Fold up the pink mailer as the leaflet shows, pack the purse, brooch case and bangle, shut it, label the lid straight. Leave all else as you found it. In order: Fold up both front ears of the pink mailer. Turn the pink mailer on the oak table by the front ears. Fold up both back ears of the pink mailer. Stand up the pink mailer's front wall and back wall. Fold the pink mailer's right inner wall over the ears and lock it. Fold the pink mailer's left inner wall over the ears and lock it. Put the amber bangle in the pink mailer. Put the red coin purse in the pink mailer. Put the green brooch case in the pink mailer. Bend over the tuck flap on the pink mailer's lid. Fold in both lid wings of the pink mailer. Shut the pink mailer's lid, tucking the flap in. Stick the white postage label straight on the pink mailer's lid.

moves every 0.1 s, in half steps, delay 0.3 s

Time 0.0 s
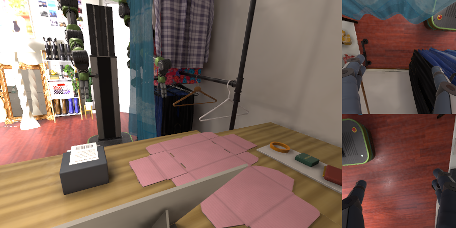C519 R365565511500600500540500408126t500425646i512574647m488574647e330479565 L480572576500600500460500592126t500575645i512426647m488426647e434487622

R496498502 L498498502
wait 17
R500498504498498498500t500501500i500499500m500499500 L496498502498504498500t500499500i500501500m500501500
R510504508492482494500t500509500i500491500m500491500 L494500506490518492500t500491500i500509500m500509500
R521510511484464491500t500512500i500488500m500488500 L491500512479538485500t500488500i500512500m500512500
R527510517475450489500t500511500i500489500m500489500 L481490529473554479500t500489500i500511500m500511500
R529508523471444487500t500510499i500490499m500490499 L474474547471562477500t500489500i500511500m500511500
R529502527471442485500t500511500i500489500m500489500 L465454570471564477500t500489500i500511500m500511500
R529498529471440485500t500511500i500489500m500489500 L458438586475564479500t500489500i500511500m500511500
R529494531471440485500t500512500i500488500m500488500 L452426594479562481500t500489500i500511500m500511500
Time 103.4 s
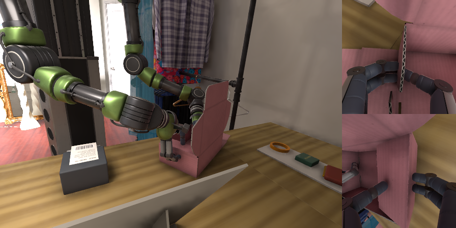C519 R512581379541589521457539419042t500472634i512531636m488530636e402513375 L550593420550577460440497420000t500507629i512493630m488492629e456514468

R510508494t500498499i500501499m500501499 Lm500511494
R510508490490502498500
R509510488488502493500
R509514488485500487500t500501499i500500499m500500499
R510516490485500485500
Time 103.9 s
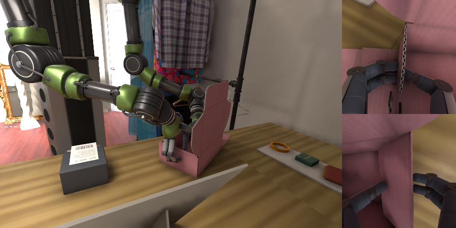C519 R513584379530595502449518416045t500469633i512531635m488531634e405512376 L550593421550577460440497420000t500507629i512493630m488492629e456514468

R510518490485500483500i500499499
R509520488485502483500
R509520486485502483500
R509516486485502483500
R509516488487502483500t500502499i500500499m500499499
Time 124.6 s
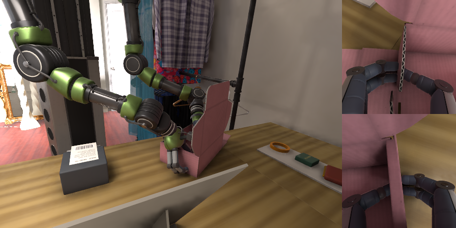C519 R518595372539587471441500419006t500489629i512511631m488512631e407512378 L550593421550577460440497420000t500508629i512492630m488492630e456514468

R501502442t500509494m500491495 L497504444
R503502432496496494500i500492496 L497504436
R503502426 L497502432498498498500
R505502426 L497502430
R503504430498496494500 L497502432498498498500
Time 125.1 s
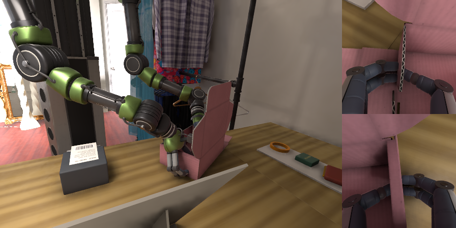C519 R518595367539587471441499419004t500490628i512511631m488511631e407512377 L551593415550577461441497419000t500507628i512492629m488492630e457514467

R503504436 L497502440
R502504446 L498502448500498500500
R500504462 L498502464
hold
R499504488
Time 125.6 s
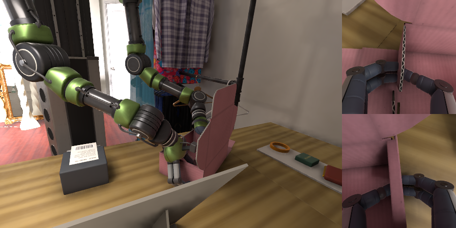C519 R519595353540587472443499418004t500490628i512511631m488511631e410511373 L551593403551577461442497418000t500507628i512492630m488492630e459513466

L498502496498500498500
hold
hold
hold
R498510498t500510494i500491495m500490494 Lt500493496i500506497m500505498
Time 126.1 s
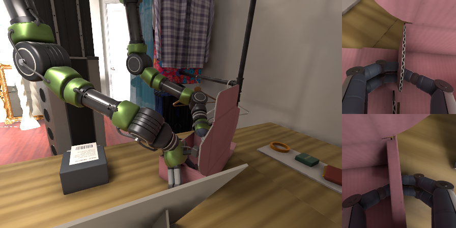C519 R519595349540587472443499418004t500490628i512511631m488511631e411510372 L551593398551577462443498418000t500507628i512492629m488492630e461513465

R498514498t500511493i500490495m500489494 Lt500498499i500502499m500502499
Rm500489493 Lt500501500i500499500m500499500
L498500498500500502500t500502500i500498500m500498500
Rt500512492i500490494m500489494 L498480500505502512500t500503500i500497500m500496500
R498514498 L500456504511502522500t500504500i500496500m500496500
L502432506515502529500t500513500i500488500m500488500
L502424508518502535500t500513501i500488501m500489501
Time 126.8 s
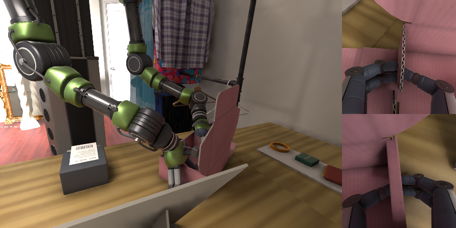C519 R519595349539587472443499418004t500490628i512510630m488511631e412510372 L551593398551577462443497418002t500510629i512491630m488491630e461513464

L502422508518502537500m500491501
L502426510520504535500t500503500i500497500m500497500
L503446520515522517500t500508500i500492500m500492500
L507468532510544496500t500507500
L510488540503560478500
